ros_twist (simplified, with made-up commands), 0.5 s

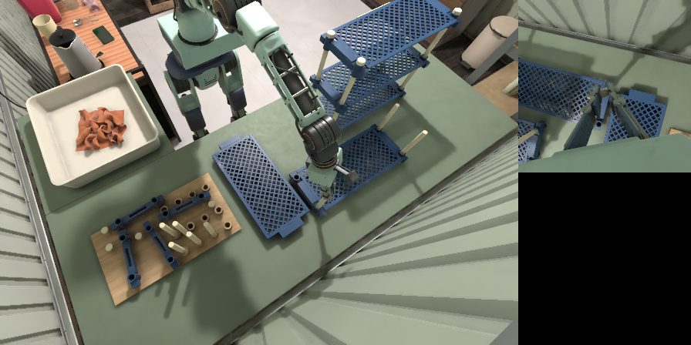R 779 58 980, 30 16 -94, 48 -88 0, 15. Base. Camera 888 -284 1738, -34 23 -91, 53 84 1

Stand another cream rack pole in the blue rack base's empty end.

twist: {linear: {x: -0.002, y: 0.000, z: -0.030}, angular: {x: -0.01, y: 0.02, z: 0.00}}
gripper: {position: 0.000}
cmd_vel: {linear: {x: 0.000, y: 0.000}, angular: {z: 0.000}}
